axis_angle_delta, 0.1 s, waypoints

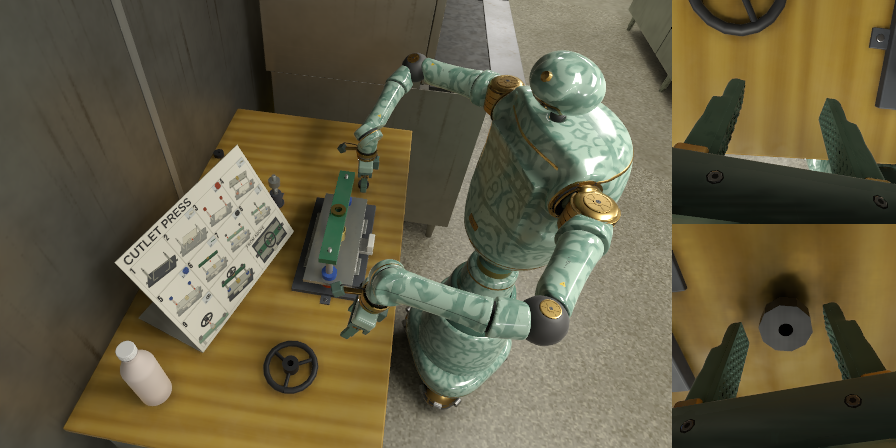R 425 -291 969, 0 0 -100, -22 -98 0, 58. L 586 319 1119, 32 -14 -94, -42 -91 -1, 58. Base. Camera 719 810 2051, -12 -64 -76, -99 15 3

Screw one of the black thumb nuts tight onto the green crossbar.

right position: 0.0 -0.1 -0.6; rotation: 0.00 -0.97 -0.23 0.3; gripper: 5.5
left position: 0.0 -0.1 0.0; rotation: -0.19 -0.40 -0.90 0.5
base: 0.0 0.0 0.0
